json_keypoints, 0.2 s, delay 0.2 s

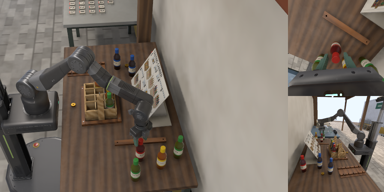R 618 -373 156, 0 0 -100, 84 55 0, 50. Base. Camera 438 -1366 1500, 13 69 -71, 99 -14 4
{"arm": {"points": [617.5, -372.8, 276.4, 588.6, -391.7, 156.3, 647.0, -353.3, 156.6]}, "base": [0.0, 0.0, 0.000]}

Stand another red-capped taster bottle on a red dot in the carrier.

{"arm": {"points": [617.8, -373.1, 277.0, 605.2, -381.5, 157.0, 630.3, -365.0, 156.9]}, "base": [0.1, 0.0, 0.000]}
